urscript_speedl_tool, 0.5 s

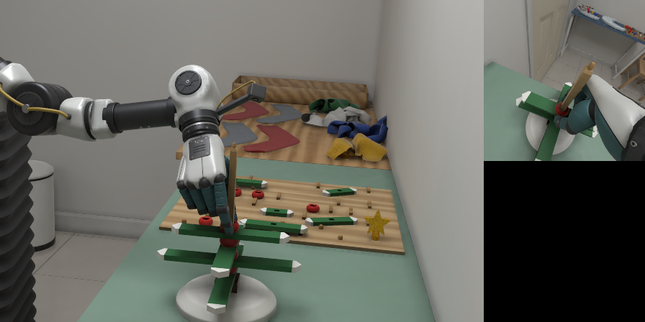R 1 370 977, 34 94 -4, -12 0 -99, 18, tips 15 24 125, 15 70 126, 7 45 63, -11 43 56, -22 42 52. Base. Camera 513, 1 27 96, 100 -5 0

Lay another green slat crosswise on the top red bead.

speedl(in_tool([0.000, 0.000, 0.000, 0.00, 0.00, 0.00]), a=5)
rq_move(191)
set_thumb([0.000, -0.003, 0.000])
set_index([0.000, 0.003, 0.000])
set_middle([-0.001, -0.001, 0.016])
set_ring([0.001, -0.003, 0.014])
set_little([0.002, -0.004, 0.015])
set_base([0.000, 0.000, 0.000])
